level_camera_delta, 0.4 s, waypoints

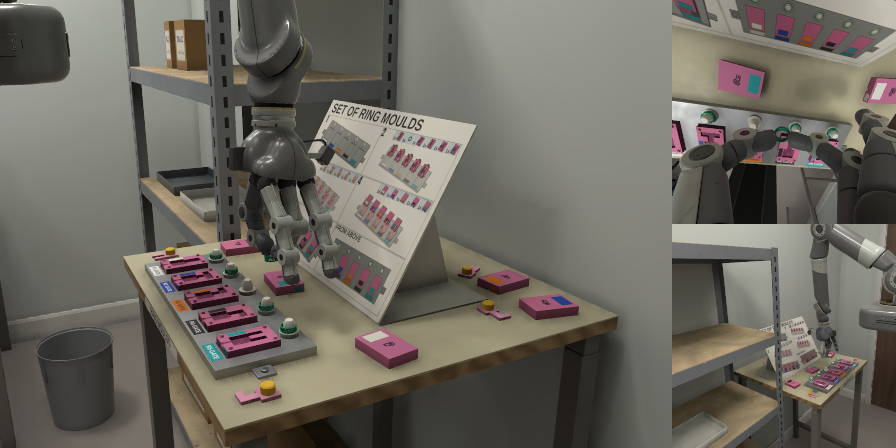R -90 291 835, -2 99 -11, 58 -8 -81, 13, tips 0 -21 159, 30 100 174, 0 15 161, -30 99 174. Base. Camera 376, 0 28 96, 100 0 0

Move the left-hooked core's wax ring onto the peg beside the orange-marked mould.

R458529531500494501487t500504498i500500500m500495496r500500500 B500500500
